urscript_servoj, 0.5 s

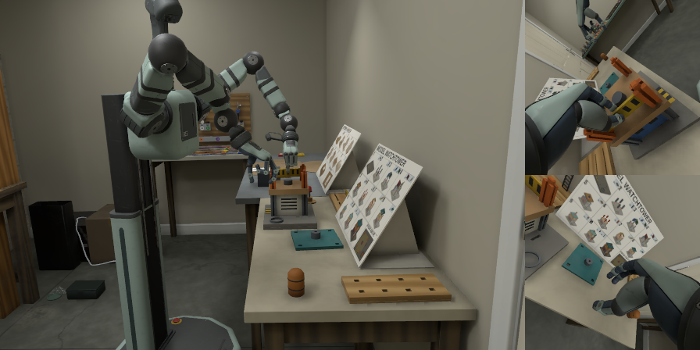R joints 136 41 47 140 59 22 0, 422 -186 1003, -1 1 -100, 100 0 -1, 44, tips 13 11 105, 20 68 106, 5 68 105, -8 34 56. L joints 133 19 0 110 -31 -20 -79, 455 141 959, -1 -9 -100, -23 97 -8, 0, tips 13 -33 104, 14 -46 105, 6 -37 59, -8 -34 52. Torso joints 765. Base. Camera 663 -1297 1267, -20 95 -22, 98 20 -4
servoj([2.3739, 0.7149, 0.8232, 2.4406, 1.0273, 0.3819, 0.0060]) # right
rq_move(114) # right
set_thumb([0.013, 0.011, 0.105]) # right
set_index([0.020, 0.068, 0.106]) # right
set_middle([0.005, 0.068, 0.105]) # right
set_ring([-0.008, 0.034, 0.056]) # right
servoj([2.3250, 0.3385, -0.0023, 1.9212, -0.5370, -0.3576, -1.3824]) # left
rq_move(255) # left
set_thumb([0.013, -0.033, 0.104]) # left
set_index([0.014, -0.046, 0.105]) # left
set_middle([0.006, -0.037, 0.059]) # left
set_ring([-0.008, -0.034, 0.052]) # left
set_torso([0.765])
set_base([0.000, 0.000, 0.0000])

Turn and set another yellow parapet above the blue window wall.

rq_move(113) # right
set_ring([-0.008, 0.034, 0.055]) # right
servoj([2.2682, 0.3379, 0.0019, 1.9042, -0.5432, -0.3277, -1.4066]) # left
set_thumb([0.013, -0.036, 0.103]) # left
set_index([0.014, -0.042, 0.104]) # left
set_middle([0.005, -0.037, 0.060]) # left
set_ring([-0.008, -0.034, 0.053]) # left
set_base([0.000, 0.000, 0.0001])
